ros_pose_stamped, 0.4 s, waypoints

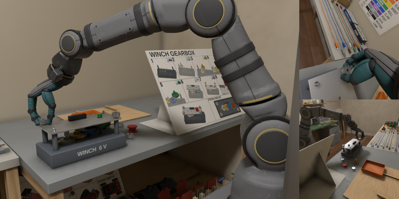R 515 268 99, -2 -1 -100, 86 52 -2, 15, tips 12 25 104, 21 52 105, 6 53 105. Base. Camera -160 508 290, 73 -65 -20, -67 -75 -1
pose: {position: {x: 0.5152, y: 0.2681, z: 0.0986}, orientation: {x: -0.492, y: -0.871, z: 0.007, w: 0.005}}
gripper: {position: 0.0146}
thumb: {thumb_x: 0.0122, thumb_y: 0.0250, thumb_z: 0.1040}
index: {index_x: 0.0210, index_y: 0.0517, index_z: 0.1055}
middle: {middle_x: 0.0057, middle_y: 0.0526, middle_z: 0.1046}
base: {forward: 0.0000, left: 0.0000, turn_left: 0.000}

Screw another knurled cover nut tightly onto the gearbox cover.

pose: {position: {x: 0.5160, y: 0.2684, z: 0.0997}, orientation: {x: -0.857, y: -0.516, z: 0.002, w: 0.000}}
gripper: {position: 0.0005}
thumb: {thumb_x: 0.0151, thumb_y: 0.0397, thumb_z: 0.0993}
index: {index_x: 0.0180, index_y: 0.0417, index_z: 0.1025}
middle: {middle_x: 0.0045, middle_y: 0.0453, middle_z: 0.1018}
base: {forward: -0.0001, left: 0.0000, turn_left: 0.000}
